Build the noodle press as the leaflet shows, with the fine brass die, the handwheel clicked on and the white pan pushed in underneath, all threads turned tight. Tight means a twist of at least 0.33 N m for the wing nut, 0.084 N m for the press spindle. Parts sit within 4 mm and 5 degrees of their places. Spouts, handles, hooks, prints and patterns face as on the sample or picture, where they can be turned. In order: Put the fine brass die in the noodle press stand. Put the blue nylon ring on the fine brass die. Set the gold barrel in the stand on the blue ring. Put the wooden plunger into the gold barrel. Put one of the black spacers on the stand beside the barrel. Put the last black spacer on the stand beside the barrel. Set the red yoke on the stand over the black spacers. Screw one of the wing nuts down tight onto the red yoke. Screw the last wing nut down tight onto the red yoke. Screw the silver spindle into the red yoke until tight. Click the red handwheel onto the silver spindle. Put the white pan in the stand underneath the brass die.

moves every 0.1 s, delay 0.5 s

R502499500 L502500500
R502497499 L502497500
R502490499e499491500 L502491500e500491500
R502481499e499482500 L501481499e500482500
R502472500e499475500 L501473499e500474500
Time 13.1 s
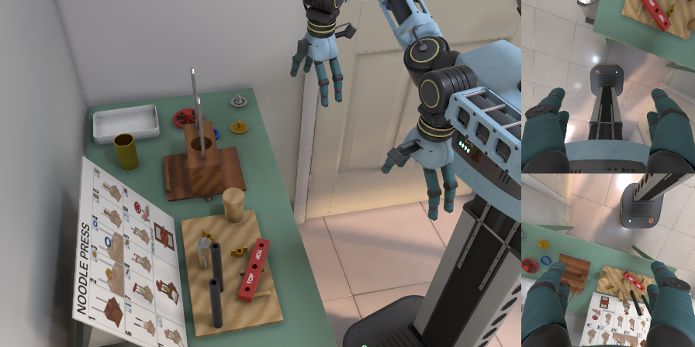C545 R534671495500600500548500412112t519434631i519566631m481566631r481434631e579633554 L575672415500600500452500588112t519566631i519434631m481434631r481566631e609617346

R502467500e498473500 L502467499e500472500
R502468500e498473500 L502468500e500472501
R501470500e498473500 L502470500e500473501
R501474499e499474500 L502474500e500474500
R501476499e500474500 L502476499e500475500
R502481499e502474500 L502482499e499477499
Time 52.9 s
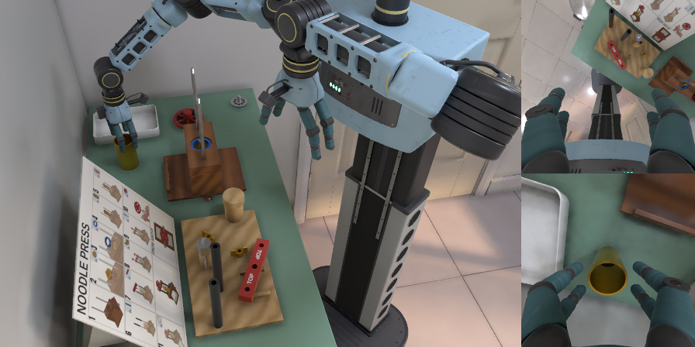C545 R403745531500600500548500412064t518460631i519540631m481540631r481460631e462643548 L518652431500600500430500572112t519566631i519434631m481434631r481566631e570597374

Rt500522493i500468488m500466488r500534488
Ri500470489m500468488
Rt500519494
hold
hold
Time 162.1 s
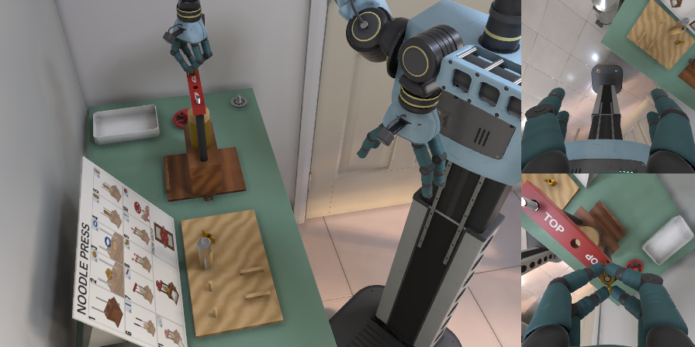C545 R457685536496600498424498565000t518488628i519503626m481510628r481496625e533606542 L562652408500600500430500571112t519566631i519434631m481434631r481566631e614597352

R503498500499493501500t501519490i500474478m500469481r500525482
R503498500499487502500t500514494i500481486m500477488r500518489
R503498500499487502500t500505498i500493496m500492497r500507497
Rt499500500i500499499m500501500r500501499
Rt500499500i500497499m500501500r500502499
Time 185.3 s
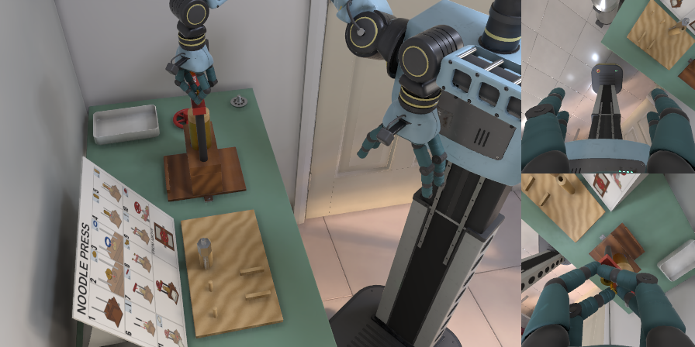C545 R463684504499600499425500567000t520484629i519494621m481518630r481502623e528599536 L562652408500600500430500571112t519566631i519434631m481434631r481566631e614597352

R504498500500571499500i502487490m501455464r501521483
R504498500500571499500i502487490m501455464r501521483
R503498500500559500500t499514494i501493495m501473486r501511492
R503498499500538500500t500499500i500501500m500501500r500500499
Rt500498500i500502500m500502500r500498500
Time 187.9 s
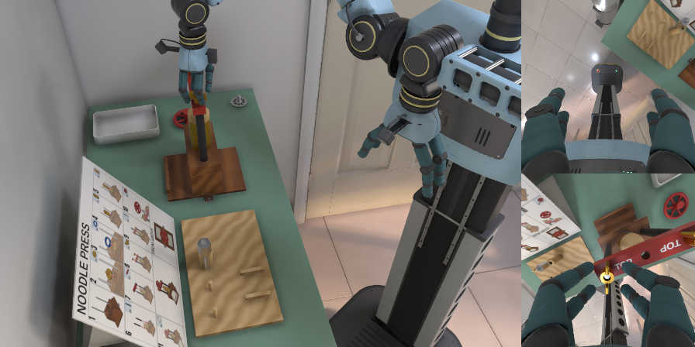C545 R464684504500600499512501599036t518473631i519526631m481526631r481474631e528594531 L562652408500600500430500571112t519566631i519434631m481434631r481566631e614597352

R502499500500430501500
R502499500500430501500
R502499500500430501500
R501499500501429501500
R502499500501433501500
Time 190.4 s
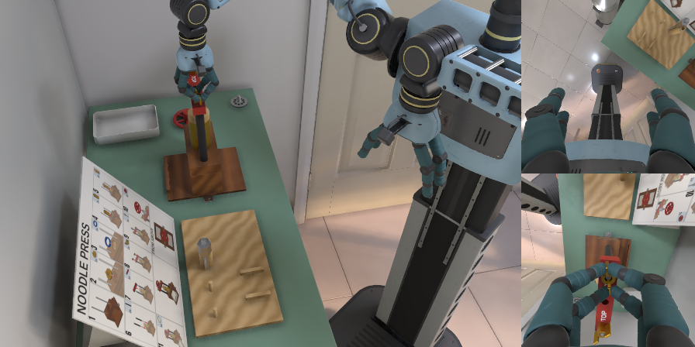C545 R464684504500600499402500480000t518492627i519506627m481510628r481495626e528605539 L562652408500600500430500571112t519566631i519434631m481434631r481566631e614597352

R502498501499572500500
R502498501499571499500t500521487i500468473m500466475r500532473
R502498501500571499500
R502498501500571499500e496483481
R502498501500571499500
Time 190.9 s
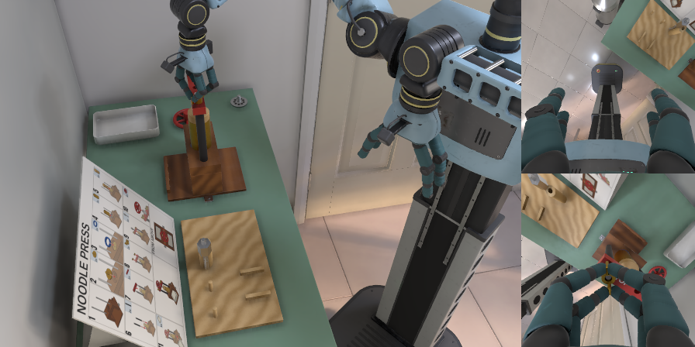C545 R464684504500600499433501574000t518492627i519506627m481509628r481495626e528600536 L562652408500600500430500571112t519566631i519434631m481434631r481566631e614597352

R502498501500567499500t500516491i500474481m500473483r500526481
R502498501500548500500t500506498i500490495m500490496r500510495
R502498501500526500500t500499500i500501500m500501500r500499500
Rt500497500i500503500m500503500r500497500
Rt500496500i500505500m500504500r500495500
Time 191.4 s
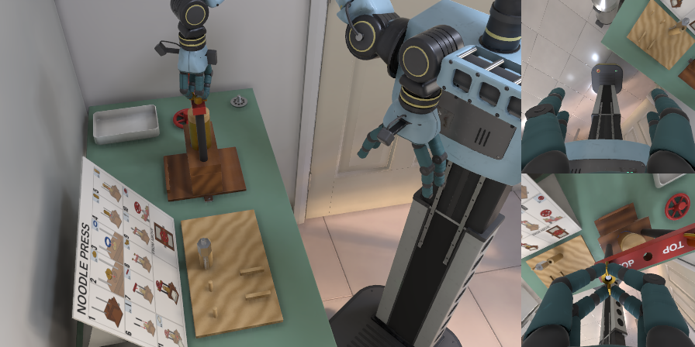C545 R464685504500600499540501592000t518491627i519506626m481509628r481495626e527591528 L562652408500600500430500571112t519566631i519434631m481434631r481566631e614597352

Rt500487501i500516502m500512501r500484502
Rt500484503i500515504m500512502r500483504
Rt500490502i500512503m500510502
Ri500507502
Ri500504501
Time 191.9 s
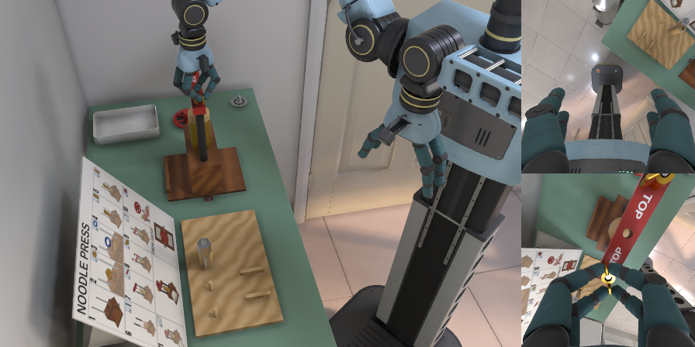C545 R464684504500600499581501559004t518488628i519508627m481513629r481492627e526588524 L562652408500600500430500571112t519566631i519434631m481434631r481566631e614597352

hold
Rm500501500r500499500
Ri500501500m500501500r500499500
hold
hold
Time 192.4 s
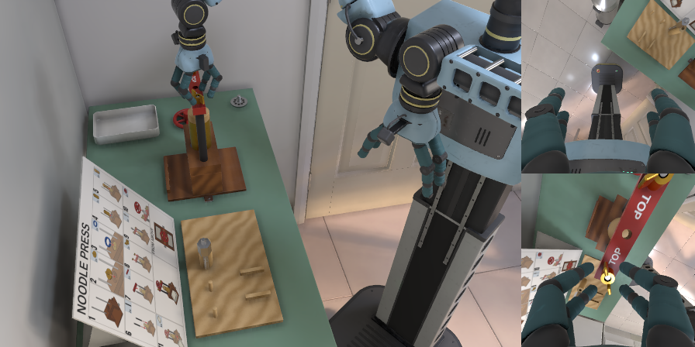C545 R464684504500600499581501559033t518474630i519523630m481525631r481476631e526588524 L562652408500600500430500571112t519566631i519434631m481434631r481566631e614597352

R502499500500478500500
R502499500500455501500e501510513
R502499500500436501500
R502499501500431501500
R502499500500430501500
R502499500500430501500
R502499500500429501500
R502499500500429501500e501515511
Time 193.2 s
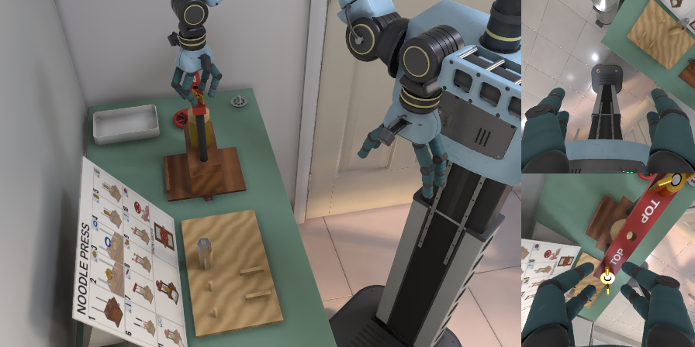C545 R464684504500600499567501574036t518474630i519526631m481526631r481474631e527590526 L562652408500600500430500571112t519566631i519434631m481434631r481566631e614597352

R501499500500429501500
R501499500500430501500
R502499500500430501500
R502499500500430501500
R502499500500429501500
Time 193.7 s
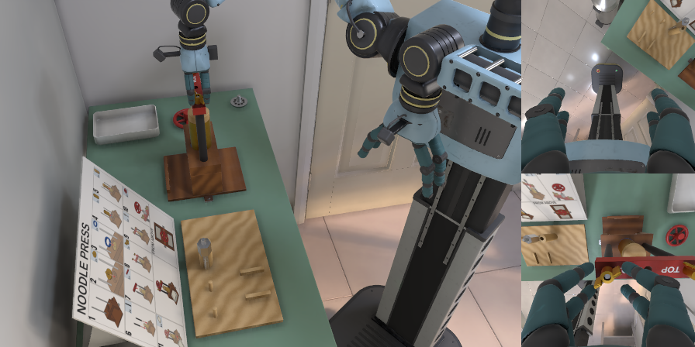C545 R464684504500600499462501593036t518474630i519526631m481526631r481474631e528598535 L562652408500600500430500571112t519566631i519434631m481434631r481566631e614597352

R502499500500429501500
R501499500500429501500
R502500500500430501500
R501499500500430501500
R502499500500429501500
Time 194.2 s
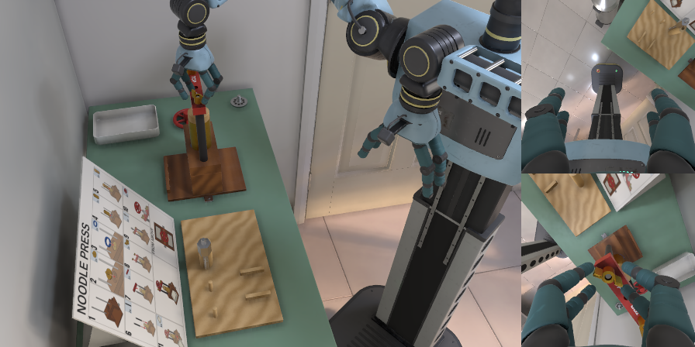C545 R464684504500600498401500516036t518474630i519526631m481526631r481474631e529604539 L562652408500600500430500571112t519566631i519434631m481434631r481566631e614597352

R502499500501429502500
R502499500500429502500
R502499500501430501500
R502499500501430501500
R501499499500429501500
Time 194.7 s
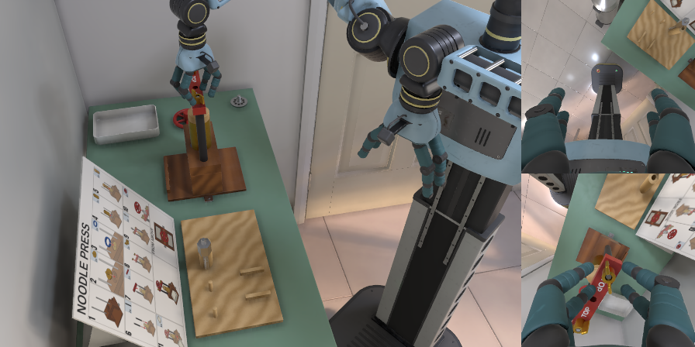C545 R464684504500600498428499430036t518474630i519526631m481526631r481474631e529608541 L562652408500600500430500571112t519566631i519434631m481434631r481566631e614597352

R501499499500429501500
R502499500500429501500
R502499500501430501500
R502499500500430501500
R502499500500433501500
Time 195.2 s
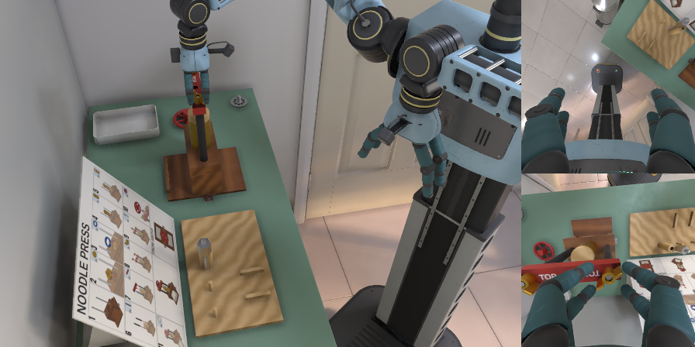C545 R464684504500600499523499403036t518474630i519526631m481526631r481474631e529611542 L562652408500600500430500571112t519566631i519434631m481434631r481566631e614597352

R502499500500452501500
R502499500500474501500
hold
Rt500505500i500495500m500494500r500505500
Rt500503500i500496499m500495499r500504499
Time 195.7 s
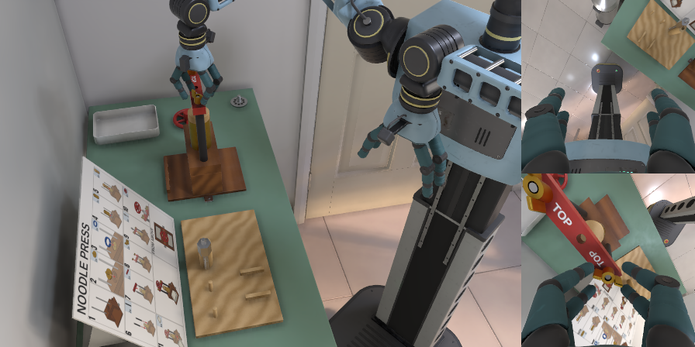C545 R464684504500600499598500479036t518474630i519526631m481526631r481474631e529615543 L562652408500600500430500571112t519566631i519434631m481434631r481566631e614597352

Rt500513496i500479493m500479493r500521493
Rt500504500i500496500m500496500r500504500
Rt500498501i500499502m500503501r500501502
Rt500499501i500503502m500500501r500497502
Rt500514495i500480492m500478491r500520492
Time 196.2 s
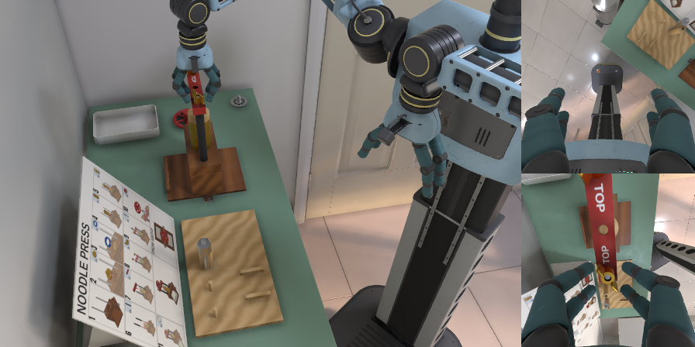C545 R464684504500600499599500512034t518475631i519525631m481525631r481475631e529615544 L562652408500600500430500571112t519566631i519434631m481434631r481566631e614597352

Rt500527487i500463477m500460477r500537477
Rt500530483i500460469m500457468r500540469
Rt500519490i500473480m500469478r500529478
Rt500514493i500479486m500475483r500524484
Rt500511495i500483489m500478487r500520487
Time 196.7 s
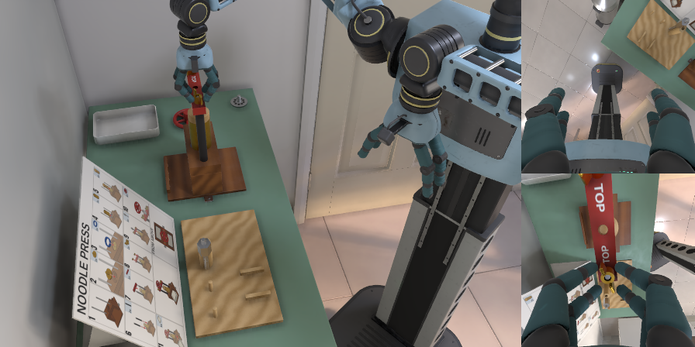C545 R464684504500600499599500511021t518479630i519516630m481519630r481484630e529615544 L562652408500600500430500571112t519566631i519434631m481434631r481566631e614597352

Rt500509497i500485492m500481490r500517490
Rt500507497i500487493m500483491r500516491
R501499500t500506498i500489494m500485493r500514493
Rt500505499i500490495m500487494r500512494
Rt500504499i500492496m500489495r500511494
R501499500500512500500t501512494i500481488m500478487r500522486
R501499500500534500500t501521487i500470475m500466474r500533473
R501499500500554499500t500522487i500469474m500465473r500533472
R502499500500566499500t500521488
R502499500500570499500t500520488
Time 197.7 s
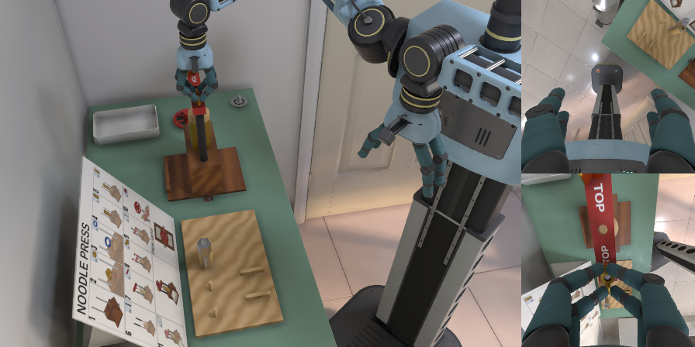C545 R464684504500600499599500511000t518488628i519505626m481510628r481493627e529615544 L562652408500600500430500571112t519566631i519434631m481434631r481566631e614597352

R502499500500571499500
R501499501500571499500
R501499501500571499500
R502499501500571499500
R502499501500571499500
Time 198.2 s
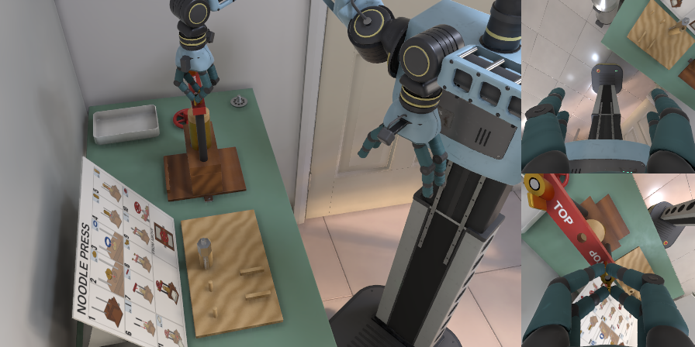C545 R464684504500600499583499444000t518490627i519504626m481509628r481495627e529613543 L562652408500600500430500571112t519566631i519434631m481434631r481566631e614597352

R502499501500571499500
R502499501500571499500e498490495
R502499501500571499500
R502499501500570499500t500520489i500469473r500532472
R502499501499570499500
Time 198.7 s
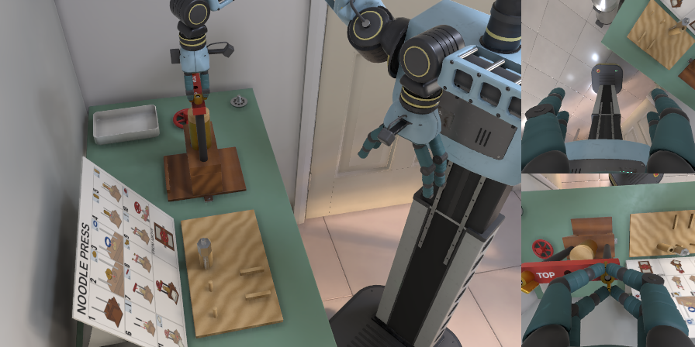C545 R464684504500600499495499400000t518490627i519504626m481509628r481495626e529611542 L562652408500600500430500571112t519566631i519434631m481434631r481566631e614597352

R502499501499571499500
R502499501499571499500
R503499501499571499500
R503499501499571499500e499487491
R503499501499571499500
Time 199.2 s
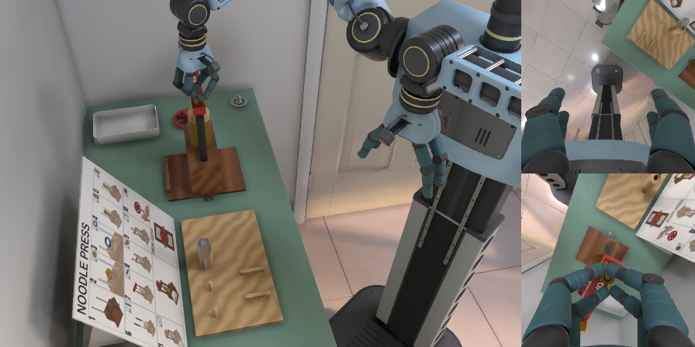C545 R464684504500600499412499453000t518490627i519504626m481509628r481495626e528606540 L562652408500600500430500571112t519566631i519434631m481434631r481566631e614597352

R503499501499571499500
R503499501499570499500
R503499501500570500500
R503499500500571500500t500519489i500469472m500466474r500533471
R503499500500571500500e497483485
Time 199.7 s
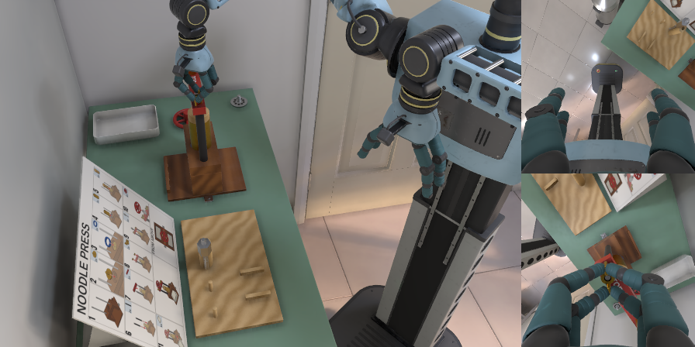C545 R464684504500600499414500551000t518489627i519504626m481509628r481495626e528602537 L562652408500600500430500571112t519566631i519434631m481434631r481566631e614597352

R503499500499571500500
R503499500499571500500
R502499500499571500500
R502499500500558500500t500510495i500482488m500481489r500519487e496486482
R502499500500536500500t501500500i500500501m500499500r500500499
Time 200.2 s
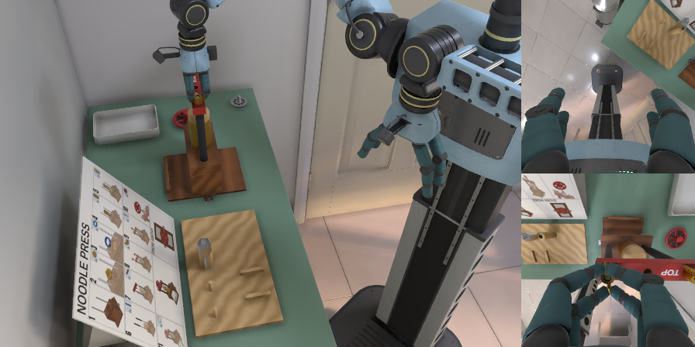C545 R464685504500600499499501600000t518489627i519504626m481509628r481495626e527596532 L562652408500600500430500571112t519566631i519434631m481434631r481566631e614597352

R502499500500516500500t500498500i500502500m500502500r500498500
Rt500497500i500504500m500504500r500497500
Rt500490501i500514502m500511501r500488502
Rt500486502i500518503m500515502r500483503
Rt500490502i500515503m500512502r500486503
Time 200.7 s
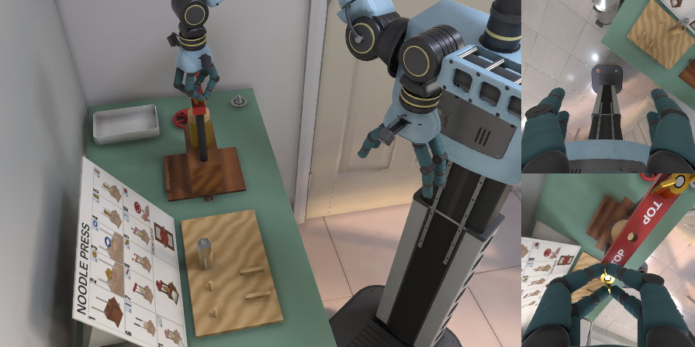C545 R464685504500600499578501563000t518488628i519504626m481510628r481493627e526589526 L562652408500600500430500571112t519566631i519434631m481434631r481566631e614597352

Rt500496502i500510503r500491503
hold
Rt500500501i500503501r500497501
hold
hold
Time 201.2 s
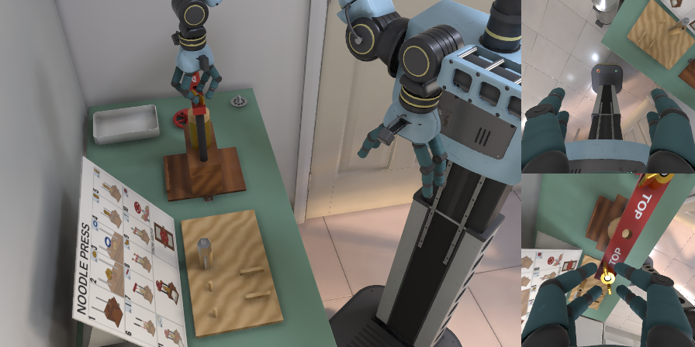C545 R464685504500600499581501559030t518475630i519521629m481524630r481479629e526589525 L562652408500600500430500571112t519566631i519434631m481434631r481566631e614597352

R502499500500477500500
R502499500500454501500
R502499500500436501500
R502499500500431501500e501517517
R502499500501430501500
R501499500501429501500
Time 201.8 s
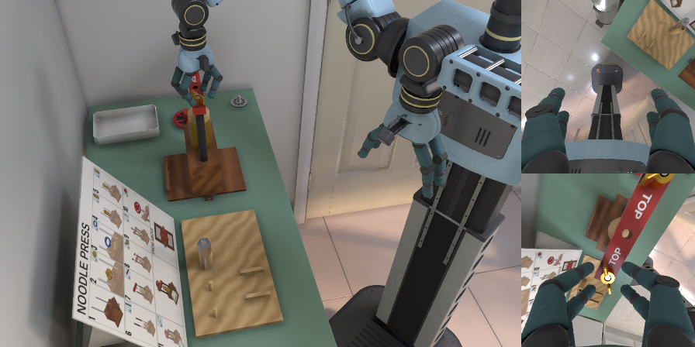C545 R464685504500600499578501563036t518474631i519526631m481526631r481474631e526589526 L562652408500600500430500571112t519566631i519434631m481434631r481566631e614597352

R501499500500429501500
R502499500500429501500
R502499500500430501500
R502500500500430501500
R502499500500429501500
